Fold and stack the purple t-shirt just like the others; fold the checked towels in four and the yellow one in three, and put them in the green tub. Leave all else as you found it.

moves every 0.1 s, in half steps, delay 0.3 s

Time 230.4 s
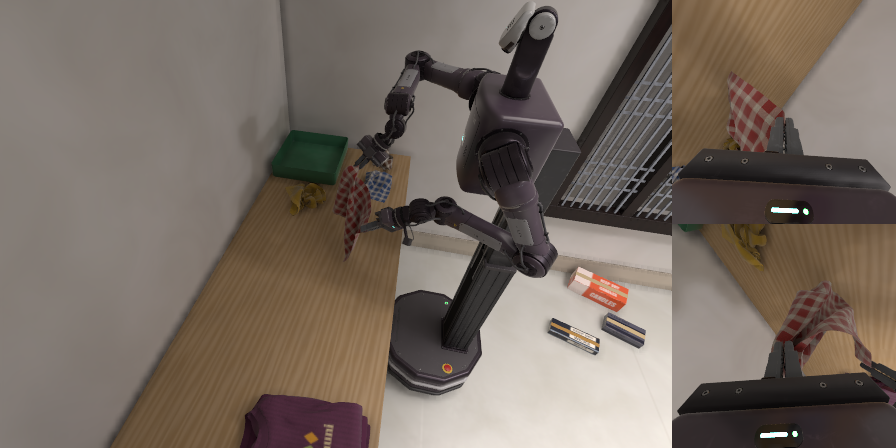C544 R526691518438578495568551447003e585622593 L532716467421559516439428466002e647683409

R517528499528488505500e464502459 L479474477476520495500
R516528497527488506500e462490454 L475474478476520495500
R516528497526490504500e457484443 L475476478477518497500
R516526497523490503500e459478442 L477478482479516498500
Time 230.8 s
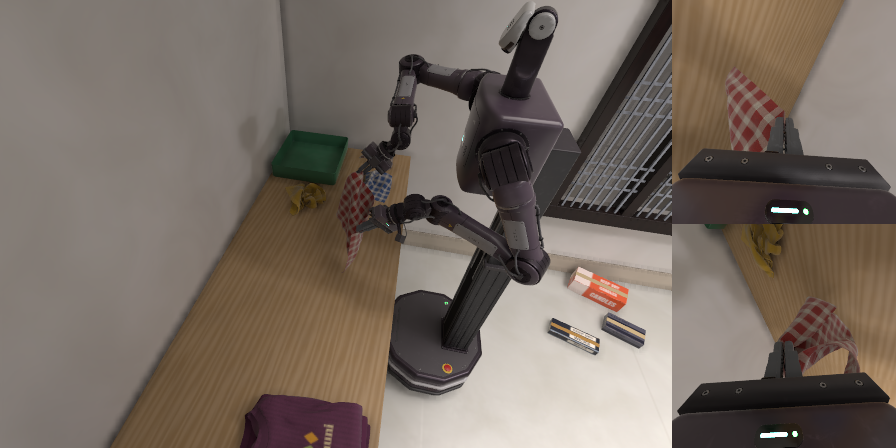C544 R529697518435575505569562464003e578623586 L527710462426566516433427489002e640685404

R515522495521490504500e462480440 L481480487481516497500
R512516497517494503500e474488452 L487486491487512499500
R508510499510498502500e483490468 L494492496493506499500e486504502
Re493496484 L500496500497502499500
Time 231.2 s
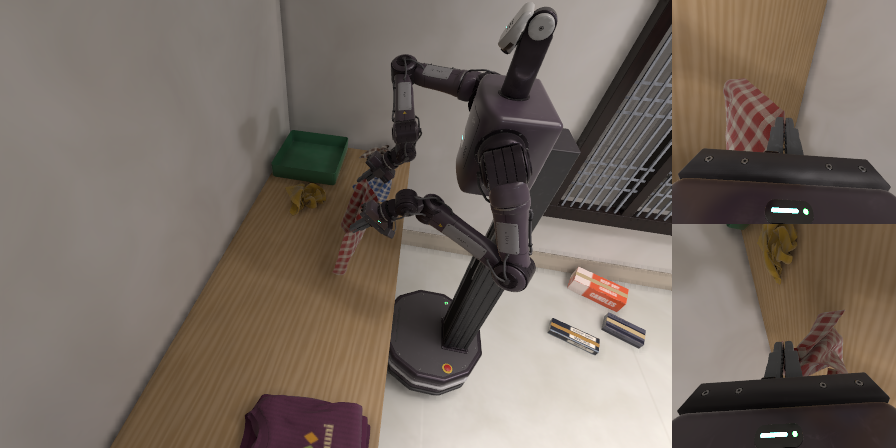C544 R532703517432572513570570482003e569619573 L522705458430570515431429510002e631687401

R505500502
hold
R503500501500498500500
hold
